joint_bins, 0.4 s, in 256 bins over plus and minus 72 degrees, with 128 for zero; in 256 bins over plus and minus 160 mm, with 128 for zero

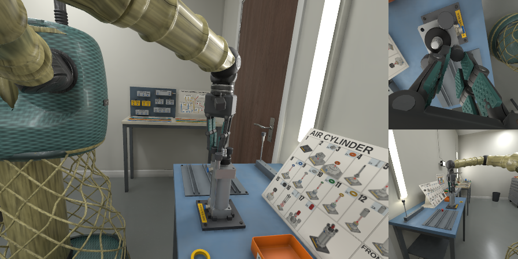R joints 121 67 58 119 99 82 173, 625 -365 219, 0 0 -100, -82 58 0, 20. Torso joints 711. Base. Camera 471 -862 376, 16 96 -22, 99 -15 6

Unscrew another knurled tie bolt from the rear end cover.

127 130 130 131 127 129 62 27 129 128 128 128
